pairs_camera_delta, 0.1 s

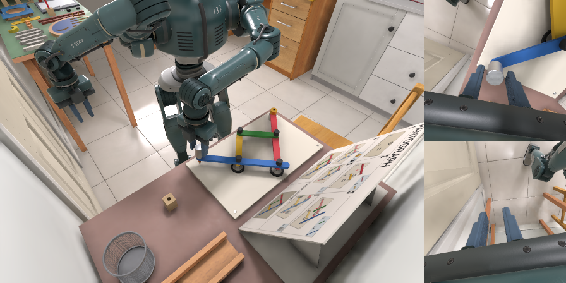R -418 -86 765, 1 67 75, 70 -54 47, 26. L -42 23 721, 0 66 75, 78 47 -42, 37. Base. Camera 634, 0 -67 -75

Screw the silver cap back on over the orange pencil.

R: position x=+0 y=+0 z=+0 | L: position x=+0 y=+0 z=+0 rotation rx=+0.0 ry=-0.2 rz=-0.3 | base forward=+0 left=+0 turn_left=+0.0
